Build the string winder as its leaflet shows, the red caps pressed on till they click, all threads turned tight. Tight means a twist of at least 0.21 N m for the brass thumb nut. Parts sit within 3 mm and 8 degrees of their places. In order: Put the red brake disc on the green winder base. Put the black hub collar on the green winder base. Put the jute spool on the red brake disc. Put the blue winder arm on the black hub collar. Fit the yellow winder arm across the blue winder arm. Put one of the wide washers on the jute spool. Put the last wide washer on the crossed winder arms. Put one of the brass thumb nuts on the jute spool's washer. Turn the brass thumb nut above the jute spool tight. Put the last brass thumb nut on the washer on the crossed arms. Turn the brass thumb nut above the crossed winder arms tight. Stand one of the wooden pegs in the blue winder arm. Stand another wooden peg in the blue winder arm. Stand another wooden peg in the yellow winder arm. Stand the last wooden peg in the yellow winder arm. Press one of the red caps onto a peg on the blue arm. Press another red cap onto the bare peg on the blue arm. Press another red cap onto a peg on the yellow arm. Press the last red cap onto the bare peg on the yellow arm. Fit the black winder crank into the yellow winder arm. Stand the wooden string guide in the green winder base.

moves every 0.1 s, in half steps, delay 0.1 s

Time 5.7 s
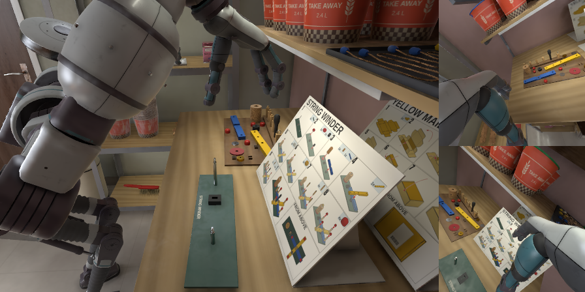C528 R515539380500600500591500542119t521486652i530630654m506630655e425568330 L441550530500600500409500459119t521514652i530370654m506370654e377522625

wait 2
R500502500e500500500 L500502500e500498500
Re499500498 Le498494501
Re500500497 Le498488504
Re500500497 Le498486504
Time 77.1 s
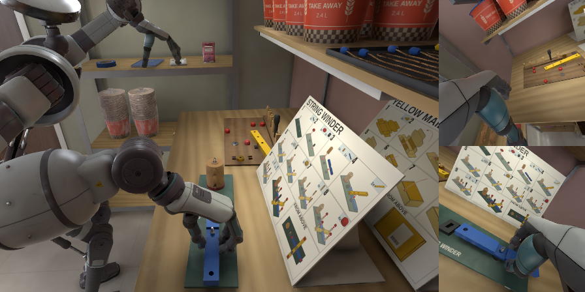C528 R498613348500600503600500499023t521535653i530579655m506580654e362578318 L441550530500600500409500459119t521514652i530370654m506370654e375503628

R500506500
R500508500
hold
R501508502
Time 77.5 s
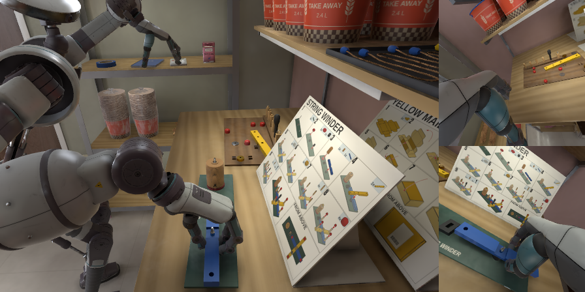C528 R498614348501600503600499499023t521535653i530578655m506580654e362578318 L441550530500600500409500459119t521514652i530370654m506370654e375503628

R500500500
R500500500
hold
hold
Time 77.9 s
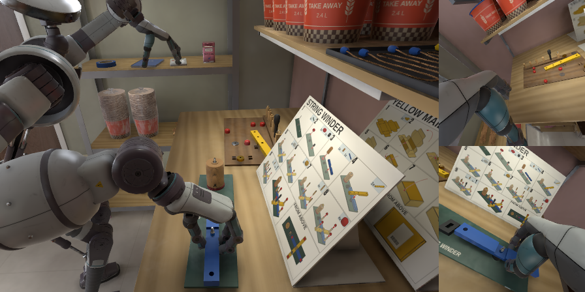C528 R499613348500600503600500499023t521535653i530578655m506580654e362578318 L441550530500600500409500459119t521514652i530370654m506370654e375503628

hold
hold
Rt503522494i499485496m500493498
R500500500t500504499i500497499m500499499
Rt500499500i500501500m500501500
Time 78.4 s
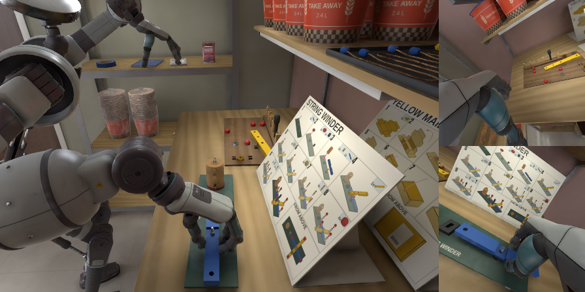C528 R498613348500600503600500499024t521535653i530579655m506580655e362578318 L441550530500600500409500459119t521514652i530370654m506370654e375503628

R500498500
Rt500500499i500501500m500501500
R500496500t500500499m500501500
R501494502t500497500i500503500m500504500
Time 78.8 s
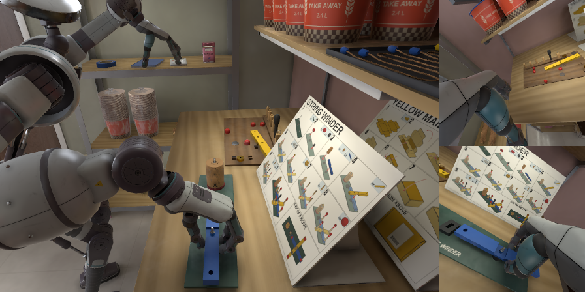C528 R498613348500600503600500499028t521532653i530581655m506582655e362578318 L441550530500600500409500459119t521514652i530370654m506370654e375503628

R501488502497500500500
R500474500m500502500
R500464500496500501500t501500500i500502500
R500466500t500501500i500501500m500499500
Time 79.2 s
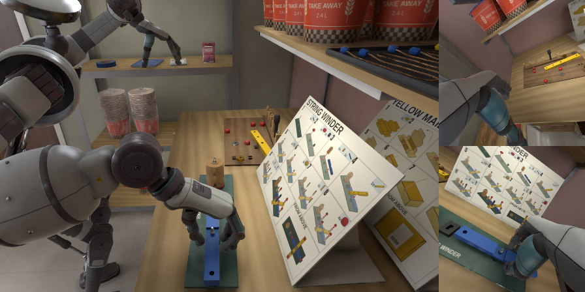C528 R499609348500600502600500499034t521530653i530584655m506585655e363578318 L441550530500600500409500459119t521514652i530370654m506370654e375503628

R500478500
R500490500498500501500t500501500
Rt500501500
hold
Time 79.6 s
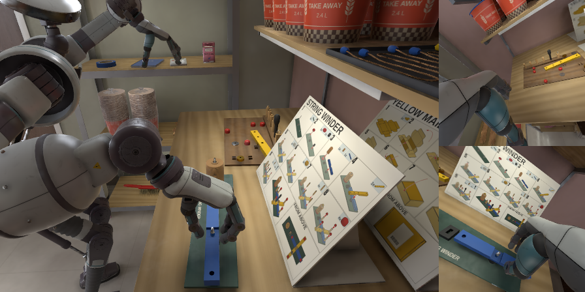C528 R499605348500600500600500499033t521531653i530584655m506584655e364577317 L441550530500600500409500459119t521514652i530370654m506370654e375503628

R500500500
hold
Re494478495
Re491460492
Re491456492
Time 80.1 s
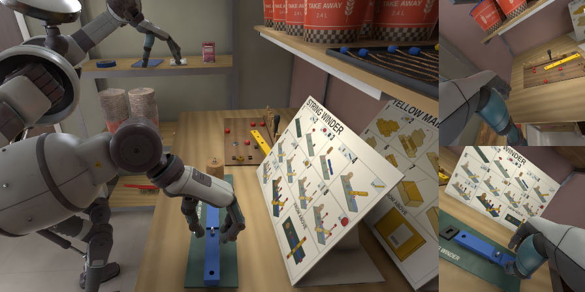C528 R499605348500600500600500499032t521532653i530584655m506584655e364573317 L441550530500600500409500459119t521514652i530370654m506370654e375503628

Re492458493
R500498500e492456493
Re492454493
Re494458495
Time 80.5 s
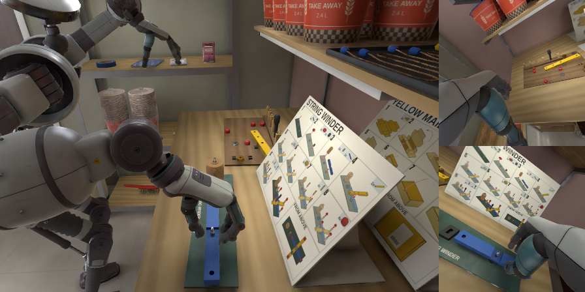C528 R498605348500600500600500499032t521532653i530584655m506584655e362563315 L441550530500600500409500459119t521514652i530370654m506370654e375503628

Re495458496 Le500498500
Re495454496
R499502498e499456498
Re497456500
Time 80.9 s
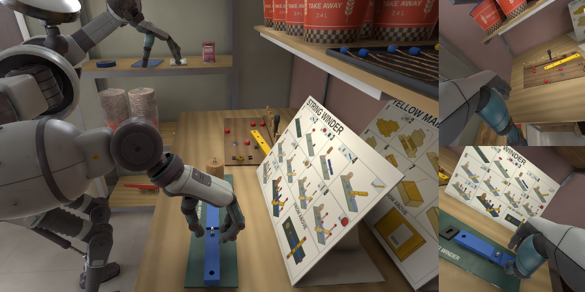C528 R499605348500600500600500499032t521532653i530584655m506584655e362554314 L441550530500600500409500459119t521514652i530370654m506370654e375503628

Re497458500
Re497462500
Re497460500
hold
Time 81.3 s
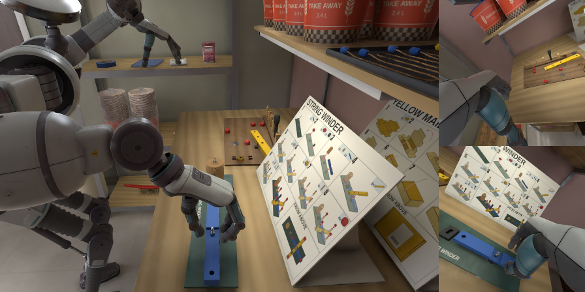C528 R498605348500600500600500499032t521532653i530584655m506584655e362545315 L441550530500600500409500459119t521514652i530370654m506370654e375503628

hold
hold
R502492509t500497500i500503500m500503500
R503486518t500494500i500506500m500506500e507516500
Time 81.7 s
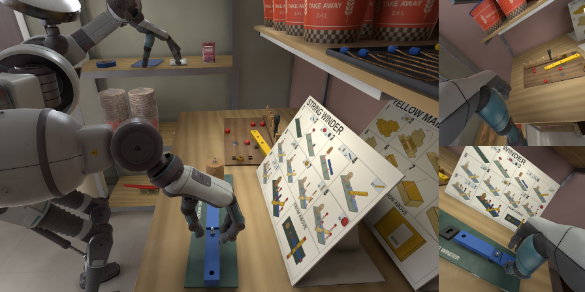C528 R498605348500600500600500499032t521532653i530584655m506584655e362544315 L441550530500600500409500459119t521514652i530370654m506370654e375503628

R508480537500498500500e516538498
R511476554500496500500e533556500
R521472580500496500500e554562501
R528476599498494501500e574560504 Le501506502
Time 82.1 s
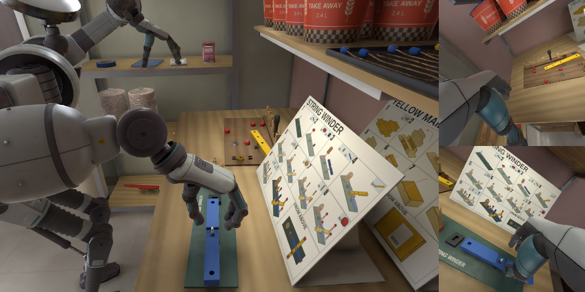C528 R500600357500600500600500501043t521526653i530590655m506590655e368555315 L441550530500600500409500459119t521514652i530370654m506370654e375504628

R537476610500494500500e589528507
R540484615500494500500
R539492619500494500500
R539494619500492500500
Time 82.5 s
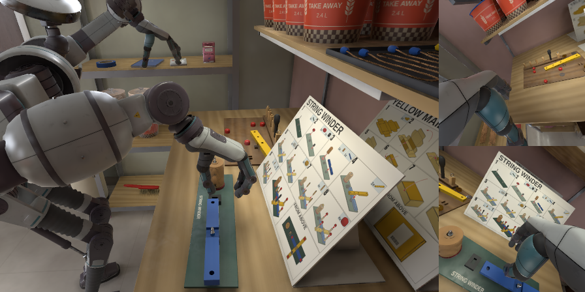C528 R508596381500600500600500505044t521526653i530590655m506590655e388557317 L441550530500600500409500459119t521514652i530370654m506370654e375504627

R537498618500494500500
R537500618500494500500
R537502618502494499500
R539506619502494499500
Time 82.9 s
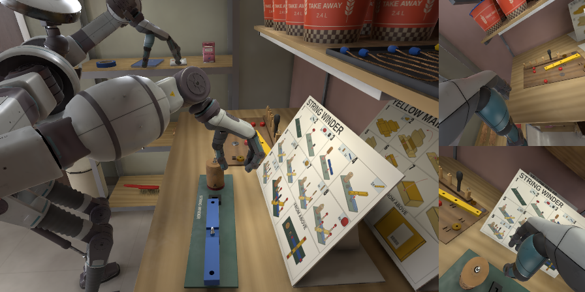C528 R516596406500600500600500510044t521526653i530590655m506590655e410553323 L441550530500600500409500459119t521514652i530370654m506370654e375504627

R540510618
R542512617500496500500
R549514613500494500500
R552516611
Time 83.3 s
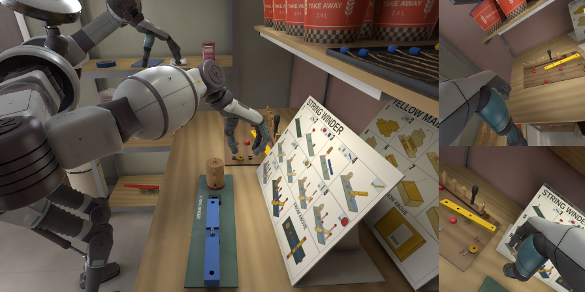C528 R524598431499600500599501513044t521526653i530590655m506590655e433547335 L441550530500600500409500459119t521514652i530370654m506370654e375504627

R558520605502496499500
R558528599502496499500
R554534587500496497500e575478568
R546538570500496497500e561484559
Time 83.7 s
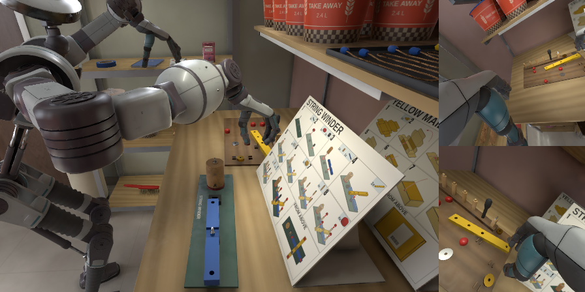C528 R536603454499600500599501516044t521526653i530590655m506590655e452542351 L441550530500600500409500459119t521514652i530370654m506370654e375503627

R536536550502496499500
R524536535502496499500
R515526519
R507520510
